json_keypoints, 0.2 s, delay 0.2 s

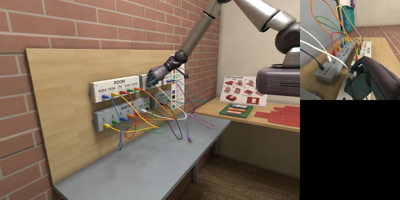R 665 118 1120, 73 6 -68, -9 100 -1, 3, tips 19 34 107, 18 60 108, 6 45 63, -10 43 56, -22 42 51. Base. Camera 56 868 1278, 61 -75 -24, -78 -62 -4
{"arm": {"points": [577.4, 110.8, 1201.3, 666.3, 106.5, 1119.9, 664.1, 129.3, 1119.6], "thumb": [18.7, 34.3, 106.9], "index": [18.4, 59.5, 108.1], "middle": [6.2, 44.7, 62.9], "ring": [-9.9, 42.7, 56.0], "little": [-21.9, 42.0, 50.7]}, "base": [0.0, 0.0, 0.000]}

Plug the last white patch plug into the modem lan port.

{"arm": {"points": [579.2, 110.5, 1201.4, 668.0, 107.5, 1120.2, 666.2, 127.4, 1119.9], "thumb": [18.7, 40.3, 103.8], "index": [19.5, 53.6, 105.0], "middle": [6.2, 44.8, 62.8], "ring": [-10.1, 42.4, 55.9], "little": [-21.5, 42.0, 50.5]}, "base": [0.3, 0.0, 0.000]}
